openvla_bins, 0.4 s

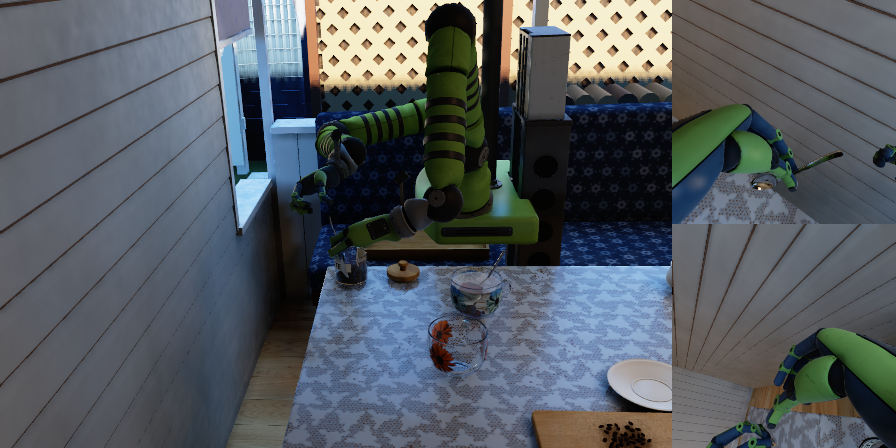R -39 -48 1482, 12 51 -85, -95 31 5, 33, tips 14 17 147, 23 65 144, 6 65 144. L 13 51 1383, -43 35 83, 81 -24 53, 0, tips 14 -32 146, 22 -46 144, 6 -46 144. Camera 724, -5 -93 -37

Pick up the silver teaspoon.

133 155 99 128 128 128 71 128 128 128 128 128 128 128 128 128 115 113 113 187 70 112 0 128 128 128 128 128 128 128 128 128
